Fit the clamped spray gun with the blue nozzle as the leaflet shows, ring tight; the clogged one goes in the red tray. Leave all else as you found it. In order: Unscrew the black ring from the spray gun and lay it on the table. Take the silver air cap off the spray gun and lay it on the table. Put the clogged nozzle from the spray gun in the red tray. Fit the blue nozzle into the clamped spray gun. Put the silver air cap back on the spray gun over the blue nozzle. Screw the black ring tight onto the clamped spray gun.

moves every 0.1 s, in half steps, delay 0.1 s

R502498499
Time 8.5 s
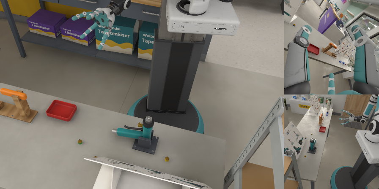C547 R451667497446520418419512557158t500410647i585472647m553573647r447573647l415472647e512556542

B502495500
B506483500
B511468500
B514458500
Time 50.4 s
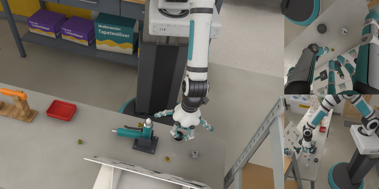C547 R546703393500600499468499405033t500475647i611464631m514520646r485520646l388463629e545561460

R412442524503530500500
R410450525502528499500
R416464522500524500500
R428484520501518502500
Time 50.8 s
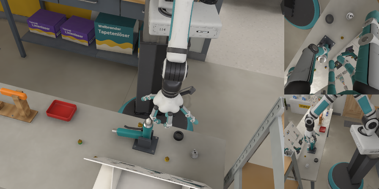C547 R527692398501600500447500415033t500475647i611464631m514520646r485520646l388463629e536555468

R447504515501512502500
R470520508498508501500
R487522506498506501500
R495512504
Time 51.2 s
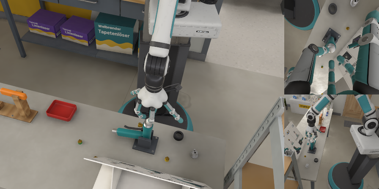C547 R518693400500600500441500419033t500475647i611464631m514520646r485520646l388463629e533555468

hold
hold
R500514503
R500530503t500502500i502500498m499499500r501499500
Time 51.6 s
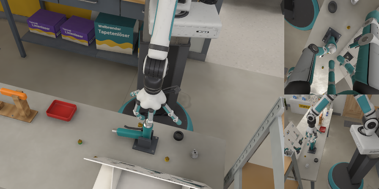C547 R517694400500600500440500420033t500475647i611464631m514520646r485520646l388463629e533556467

R500532503t500505500m498497500r503497500
R500520503500500500500t500505500r503496500
R500508503t500505500m497496500r503496500
Rt500505500m497496500r503496500
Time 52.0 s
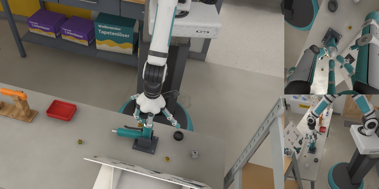C547 R517701401500600500440500420026t500480647i610464632m513517646r488517647l388463629e532559464

Rt500505500m497496500r503496500
Rt500505500m497496500r503496500
Rt500505500m497496500r503496500
R498496501t500501500m500499500r501499500
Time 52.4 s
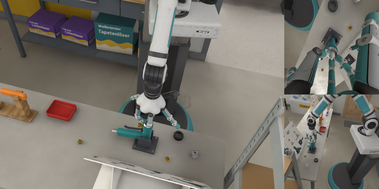C547 R518701401500600500440500420017t500485647i610465632m510514647r490514647l388463629e532559464

R500480503t500504497i502499498m498497498r502497498l501500501
R497460503t500508495i499500500m496495496r504494496l502501503
R491448505500504500500t500510494i496501504m495494495r505493495l505502505
R479448510500508503500t500509495i494502505l506502505
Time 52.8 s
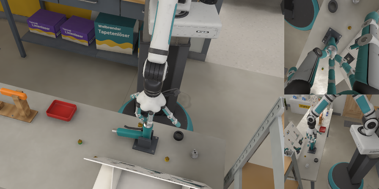C547 R517695401500600500439500420014t500486647i608465633m509513647r491512647l388464630e532555468

R456460520498514507500i495502504l506502505
R433476529497518515500i495501504l506502505
R417494538497522527500i495501503l506502505
R409508539496526538500l506502504
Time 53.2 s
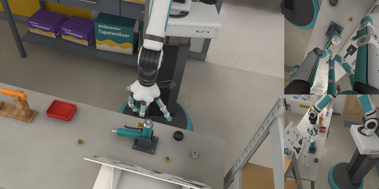C547 R506688405491600499431493428014t500486646i603467638m509513646r491512646l396466636e531551474

R412518539497528542500t500508496l506502504
R418524537497528542500l506502504
R417528535497528539500l506502504
R412530536497532537500
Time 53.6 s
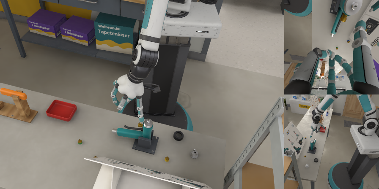C547 R486692413463593501423470444013t500486646i595469643m509513646r491512646l403469641e528554471

R408534537497534527500
R407536539495534515500
R405540540493534504500
R407540539492534497500
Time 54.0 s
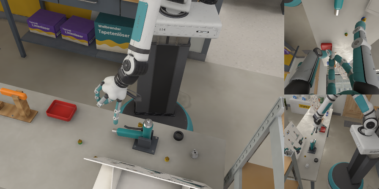C547 R466700421450586510417456465013t500486646i595469643m509513646r491512646l406470644e518562466

R407542539488532486500
R407542539483532475500
R412542539482530468500
R420540535483528465500
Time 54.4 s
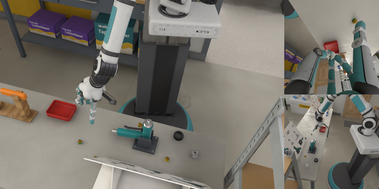C547 R446709430466593513406467491013t500487646i595469643m509513646r491512646l406470644e501569469

R423540533481526466500r504497497l500500499
R418544534481526466500i505499497m498497499r502498499
R418550534482526470500t500494504i512497492m503505503r498505503l490497493
R427552532487522482500t500497504i518495486m501502503r500502503l480493486
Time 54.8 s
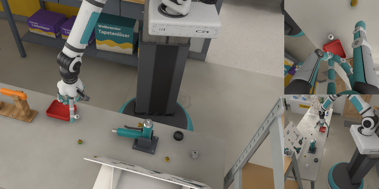C547 R429720436493600504401493514002t500494643i596469642m507508644r494507644l407470643e483582476

R443548526493518492500t500499503m499500502r501501502
R465540517497512497500t500504501i509497492r502498501
R482528510500508500500t500505500m497496500r502496500
R494512505t500504500m497496500r503496500
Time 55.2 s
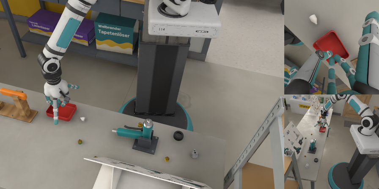C547 R418729441500600500403500525006t500492647i611464631m508510647r493509647l389464631e476592478

R500502503m496496500r504495502
Rm495494502r505495502
Rt500504498m495495500r504496499
Rt500507496i499500500m495495494r506494493l500501500
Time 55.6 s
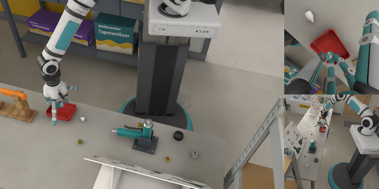C547 R417731441500600500404500527001t500494648i612464631m507508650r494507651l389464631e475593478

Rt500508496i498500502m493494492r507493494l502501502
R503496500t500509495i496501503m493494491r508493494l504501504
R504496499t500509495i495501504m493493492r508491494l505501504
Ri494502504l506502504
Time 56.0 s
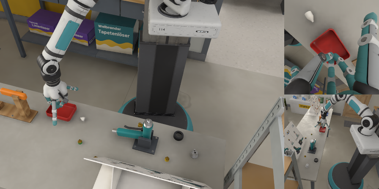C547 R417731441500600500404500527000t500497646i608465633m507507649r494507649l392465633e475593478

Rt500508495i494502505l506502504
Ri494502504r508490493l506502504
R503496503500498500500i494502504l506502504
R508484501500484500500t500501497i498501501m495496495r505495495l502501501
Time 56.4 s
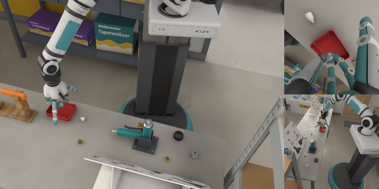C547 R417731441500600500404500527000t500498646i600467640m507507648r494507650l400467639e476593478

R516470497500466500500t500487501i508498494m503506498r496506498l493498495
R529470491500450500500t500478502i512496491m508514499r491514499l488496491
R539478487500440500500t500477502i512496491m510516501r489517499l488496491
R544490486500436500500t500484500i508497493m509513501l492497493
